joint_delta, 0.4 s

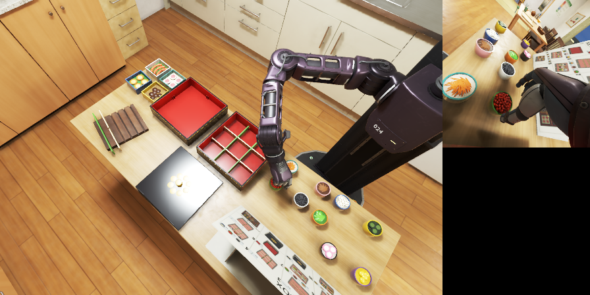R joints 91 48 -101 98 117 -52 -50, 476 -99 76, 0 0 -100, 4 100 0, 43, tips 13 1 105, 12 77 105, 5 37 63, -8 33 56, -18 33 51. Torso joints 591. Base. Camera 824 19 879, -27 -38 -89, -83 56 2

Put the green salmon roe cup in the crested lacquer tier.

R455489497479485520473499t499500499i500500500m500500500r500500500l500500500 B500500500
